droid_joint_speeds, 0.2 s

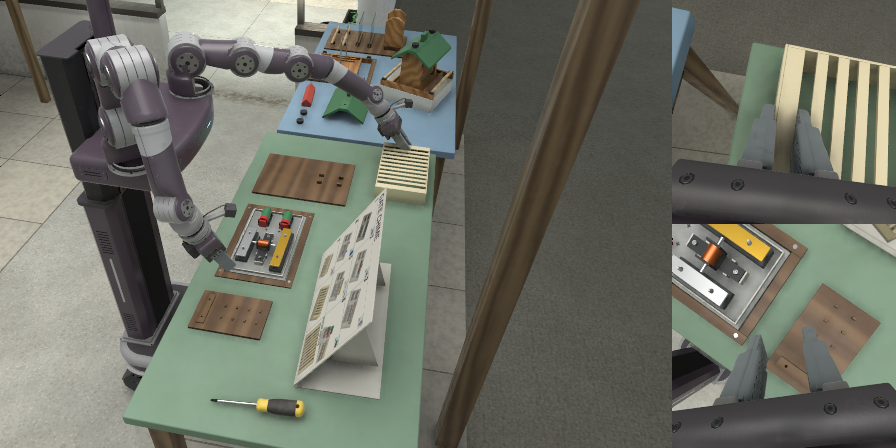R joints 48 5 59 98 54 32 38, 326 -338 145, 30 30 -91, 70 -71 0, 38. L joints 23 95 -7 35 35 24 129, 718 404 49, 62 0 -79, 0 -100 0, 21. Torso joints 821. Base. Camera 701 -1195 1074, -10 74 -66, 98 17 5

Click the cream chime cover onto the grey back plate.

[0.00, 0.00, 0.00, 0.00, 0.00, 0.00, 0.00, 0.60, 0.00, -0.09, 0.03, 0.08, 0.03, -0.02, -0.03, 0.87, 0.000, 0.000, 0.000, 0.00]
